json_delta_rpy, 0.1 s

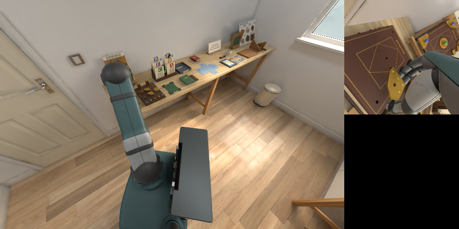R 374 -554 103, -20 -18 -96, 77 -64 -4, 46, tips 15 16 124, 24 77 125, 6 77 125. Base. Head -82 52. Camera -50 98 774, 9 -61 -79, -99 -14 0

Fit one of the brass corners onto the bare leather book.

{"arm": {"grip": 0.33}, "base": {"forward": 23.8, "left": 0.1, "turn_left": 0.6}}
